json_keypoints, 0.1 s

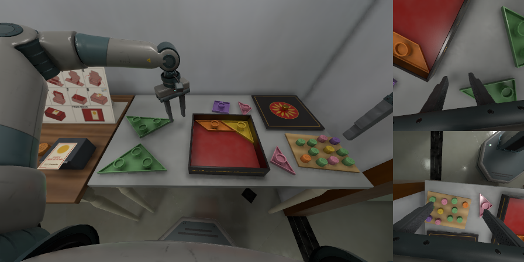R 392 -473 1010, 0 0 -100, 0 100 0, 128. L 583 127 871, 0 -1 -100, -62 78 -1, 53. Base. Camera 132 4 1289, 66 5 -75, 7 -100 0
{"right": {"points": [392.4, -472.8, 1130.2, 392.2, -546.5, 1010.0, 392.1, -398.5, 1010.4]}, "left": {"points": [582.6, 127.9, 990.7, 560.1, 155.5, 870.5, 605.6, 98.7, 870.9]}, "base": [0.0, 0.0, 0.000]}

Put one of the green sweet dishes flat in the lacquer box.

{"right": {"points": [392.4, -472.7, 1130.2, 392.2, -546.6, 1010.1, 392.1, -398.6, 1010.3]}, "left": {"points": [573.6, 197.1, 991.1, 542.7, 216.6, 871.2, 604.8, 178.7, 871.1]}, "base": [0.0, 0.1, 0.000]}
